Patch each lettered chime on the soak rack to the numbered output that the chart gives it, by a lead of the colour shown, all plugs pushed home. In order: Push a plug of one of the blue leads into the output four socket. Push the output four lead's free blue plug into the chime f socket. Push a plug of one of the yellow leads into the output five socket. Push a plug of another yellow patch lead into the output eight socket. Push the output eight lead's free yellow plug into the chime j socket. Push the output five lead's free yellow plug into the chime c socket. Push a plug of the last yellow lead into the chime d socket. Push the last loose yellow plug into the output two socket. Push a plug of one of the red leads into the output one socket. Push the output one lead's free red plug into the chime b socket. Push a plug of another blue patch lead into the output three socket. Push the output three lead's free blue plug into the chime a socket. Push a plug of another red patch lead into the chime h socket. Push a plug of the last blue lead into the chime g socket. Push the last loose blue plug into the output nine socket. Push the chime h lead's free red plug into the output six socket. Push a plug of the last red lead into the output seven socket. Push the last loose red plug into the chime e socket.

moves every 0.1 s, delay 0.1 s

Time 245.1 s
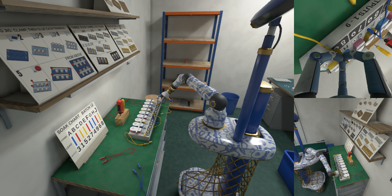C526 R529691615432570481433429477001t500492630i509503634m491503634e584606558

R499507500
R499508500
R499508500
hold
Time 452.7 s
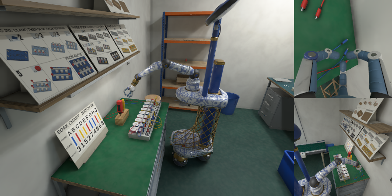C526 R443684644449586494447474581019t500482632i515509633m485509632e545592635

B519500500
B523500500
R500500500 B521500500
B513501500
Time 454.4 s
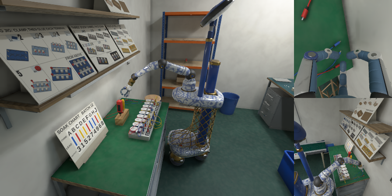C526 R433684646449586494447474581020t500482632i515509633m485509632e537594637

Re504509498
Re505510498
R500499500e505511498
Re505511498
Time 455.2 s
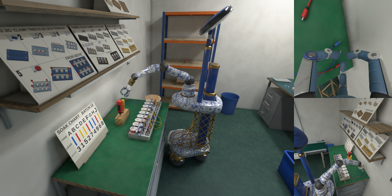C526 R433684646449586494447474581020t500482632i515509633m485509632e541603636

R500500500e504512499
Re503511500
Re502509500
R500500500
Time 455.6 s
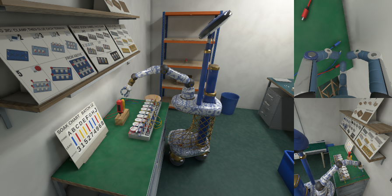C526 R433684646449586494447474581020t500482632i515509633m485509632e542607636

Re501504500
hold
hold
hold
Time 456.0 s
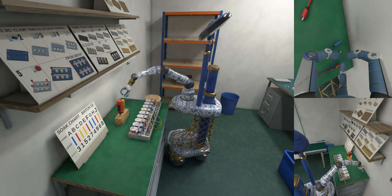C526 R433684646449586494447474581020t500482632i515509633m485509632e543608636

hold
R501509500
R501517501
R501518501
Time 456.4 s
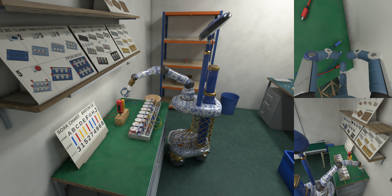C526 R434688646449586494447474581020t500482632i515509633m485509632e542609636

R500513500
R501509500
R500505500
hold
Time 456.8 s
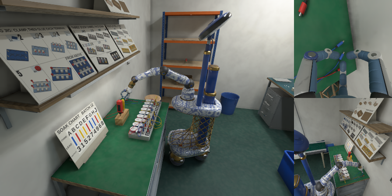C526 R434692646449586494447474581020t500482632i515509633m485509632e541611636

hold
hold
R496510497
R492520494
R489526493500499500500
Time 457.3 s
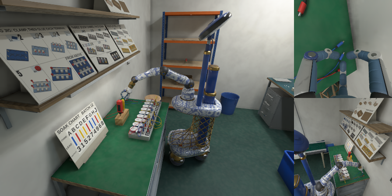C526 R432696645449586494447474581020t500482632i515509633m485509632e540614636

R491525494
R494522496
R497518498
R499513500
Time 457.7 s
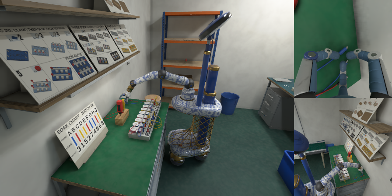C526 R429704643449586493446474580020t500482632i515509633m485509632e536621636

R500510500
R501510500500499500500
R500509500
R500507500
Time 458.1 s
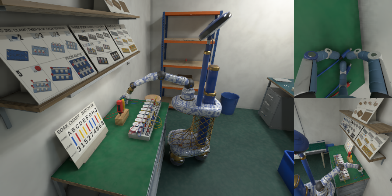C526 R429708643449586493446474580019t500482632i515509633m485509632e535623636

hold
Rt500499502m499499501
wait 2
Rt500504501i496497500m503497501
hold
Ri495497500
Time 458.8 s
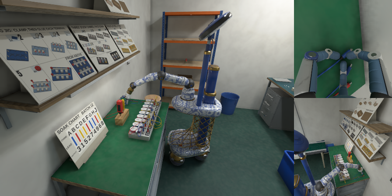C526 R429708642449586493446475580016t500484632i514508633m486510632e535623636

Rt500504500i500500499m504496500
Rt500504500
Rt500504500m504497500
Rt500504500m504496500
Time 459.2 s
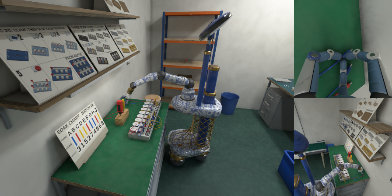C526 R429708643449586493445475580010t500488632i513508632m490507633e535623636

Rt500504501i500500501m504496500
Rt500500499i498499499m501498498
Rt500503498i495497498m504496496
R499504500
